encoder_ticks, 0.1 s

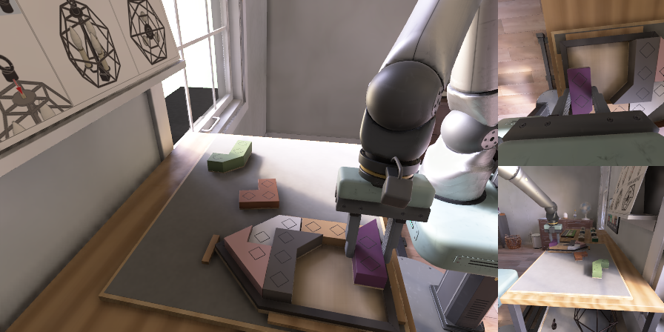R joints -27 17 33 110 -7 49 -28, 301 395 58, 0 13 -99, 100 0 0, 38. Torso joints 345. Base. Camera 394 724 392, 21 -83 -53, -97 -23 -2
1744,2239,2421,3301,1970,2611,1729,38,345,0,0,2048

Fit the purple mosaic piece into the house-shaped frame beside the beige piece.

1744,2243,2419,3307,1967,2602,1730,30,345,0,0,2048
